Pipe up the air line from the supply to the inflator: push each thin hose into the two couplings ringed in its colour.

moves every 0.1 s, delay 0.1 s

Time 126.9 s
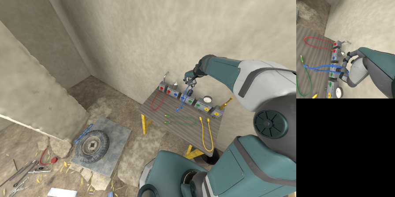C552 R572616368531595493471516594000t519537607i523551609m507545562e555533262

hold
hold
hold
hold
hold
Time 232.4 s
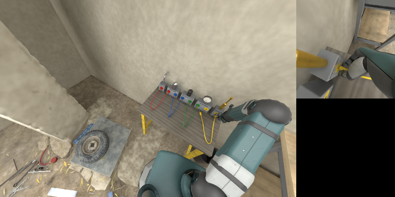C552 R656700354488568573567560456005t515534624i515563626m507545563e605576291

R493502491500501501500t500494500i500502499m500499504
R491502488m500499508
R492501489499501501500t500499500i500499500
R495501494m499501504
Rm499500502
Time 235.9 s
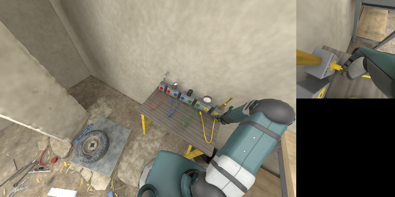C552 R653700350488568572566560454000t516537623i517555626m506545563e604574290

hold
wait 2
R497499497t502520492i504478490m500500501
R497498495t501507497i502493496m500501504
R498493490500501500500t499492500i499508499m500499508
R498487483500502500500t499488501i498513500m500499509
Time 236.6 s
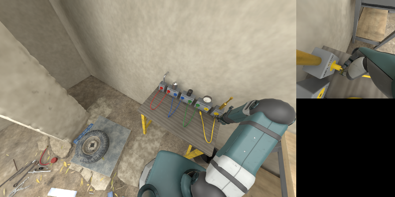C552 R652699349488568572565560454000t517537623i517556624m506545567e604572289

R495484477501501498500t498487502i498515501
R488487476501498495500t499493501i499508501m500499503
R477493481503490489500t500498500m500500502
R469499489504484484500
R469502501505480480500
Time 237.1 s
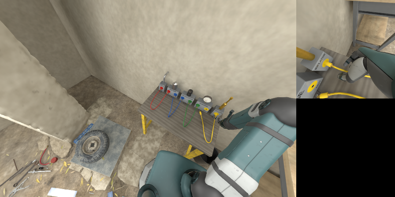C552 R644694339490566574578551465015t515526624i515569626m507544574e601564285

R474502511505479478500
R477501515505480477500i500499500
R478502517505480477500
R480511522504482478500
R484520526504484480500
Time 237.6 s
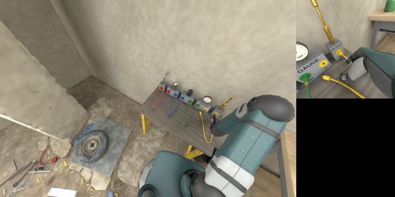C552 R632696347489565575599515501015t515525624i515568626m507544574e600573294

R491525525503489485500
R497524520502493491500
R500515512
R500506505501499499500
hold
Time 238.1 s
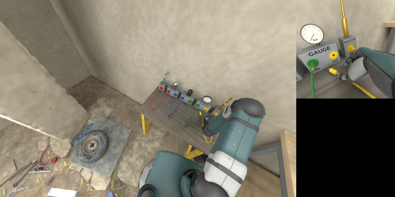C552 R630705355490565576599500513015t515525624i515568626m507544574e600586301

hold
R499504509500499500500
R497508517500498500500
R496510520500497500500
R497510518500498500500
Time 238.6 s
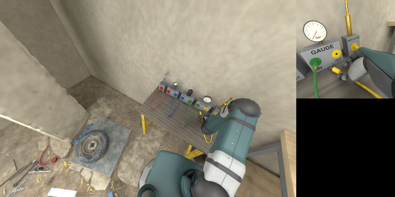C552 R629708361488564576599500516015t515525624i515568626m507544574e599590303

R498511513500498500500
R499510509
R499506505
hold
Rt498500500i499501500
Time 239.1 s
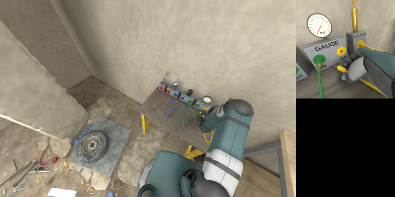C552 R629711365487564576598499517014t517526624i516567625m507544574e599593305

Rt497500500i499502500
Rt498504500i499496500
Ri499496500
Rt498504500
Rt498504500i500495500
Rt498504500i500495500
Rt498504500i500494500
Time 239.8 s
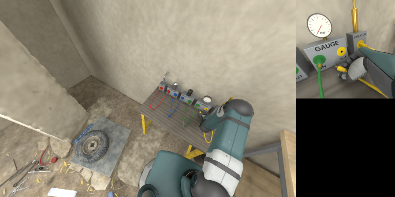C552 R629710366487564576598499517010t517529625i516565626m507544574e599593305

Rt498505500i500493500
Rt498505499i500492499
Rt498506500i500491499
Rt499505498i501490497
Rt500512496i502484494m500500497
